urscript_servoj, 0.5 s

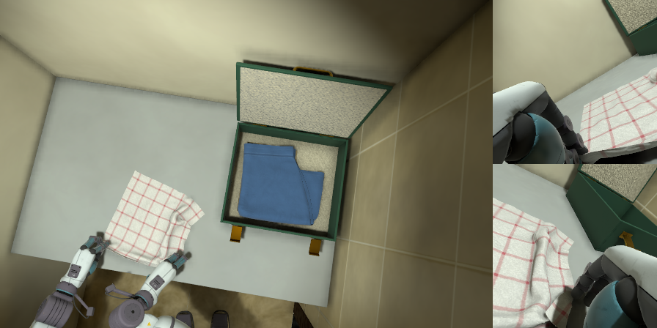R joints 12 6 -48 108 -35 -107 83, 456 19 29, 5 -5 -100, 70 -71 7, 70, tips 21 12 154, 30 103 155, 5 104 154. L joints -5 44 -19 112 5 -21 37, 542 259 40, 44 -18 -88, -86 22 -47, 0, tips 18 -54 152, 31 -61 155, 5 -62 154. Torso joints 568. Base. Camera 629 -265 1330, 15 0 -99, -2 -100 0
servoj([0.2104, 0.1006, -0.8427, 1.8907, -0.6085, -1.8662, 1.4487]) # right
rq_move(104) # right
set_thumb([0.021, 0.012, 0.154]) # right
set_index([0.030, 0.103, 0.155]) # right
set_middle([0.005, 0.104, 0.154]) # right
servoj([-0.0928, 0.7645, -0.3353, 1.9519, 0.0836, -0.3624, 0.6459]) # left
rq_move(255) # left
set_thumb([0.018, -0.054, 0.152]) # left
set_index([0.031, -0.061, 0.155]) # left
set_middle([0.005, -0.062, 0.154]) # left
set_torso([0.568])
set_base([0.000, 0.000, 0.0000])

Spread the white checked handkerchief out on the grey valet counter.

servoj([0.2062, 0.1064, -0.8400, 1.8979, -0.6077, -1.8654, 1.4469]) # right
rq_move(105) # right
set_thumb([0.021, 0.012, 0.153]) # right
set_middle([0.005, 0.103, 0.155]) # right
servoj([-0.0929, 0.7641, -0.3351, 1.9522, 0.0827, -0.3633, 0.6454]) # left
set_thumb([0.025, -0.083, 0.139]) # left
set_index([0.028, -0.040, 0.144]) # left
set_middle([0.007, -0.053, 0.149]) # left
set_base([0.000, 0.000, -0.0001])
